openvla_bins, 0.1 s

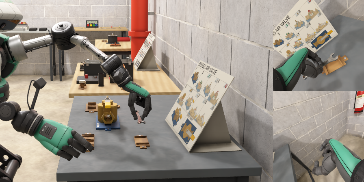R -135 149 1217, 62 49 62, 64 16 -76, 25, tips 16 19 106, 16 75 108, 6 43 74, -10 40 66, -21 39 60. L 13 95 1705, 0 98 21, -100 2 -9, 8, tips 15 -32 124, 23 -55 126, 6 -55 125, -10 -43 56, -22 -42 51. Base. Camera 534, 0 -98 -20

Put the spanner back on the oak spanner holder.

128 128 128 128 128 128 67 128 128 128 128 128 128 128 128 128 128 128 128 128 128 128 130 140 124 128 128 128 0 128 128 128 128 128 128 128 128 128 128 128 128 128 128 128 128 128 128
